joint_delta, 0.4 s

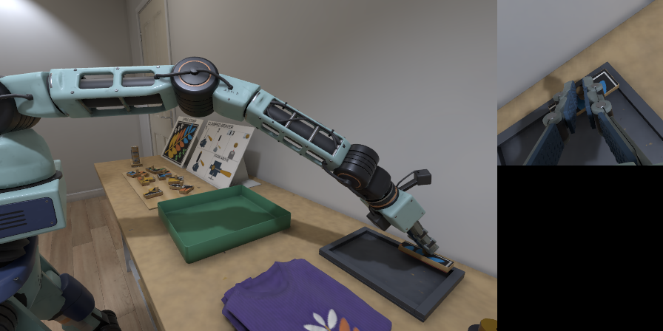R joints 22 81 -37 48 92 27 113, 753 -477 66, 66 -30 -69, -41 -91 0, 11. Torso joints 398. Base. Camera 137 -635 385, 57 78 -27, 81 -59 0

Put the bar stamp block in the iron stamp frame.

R507514506485502496496489 B500500500
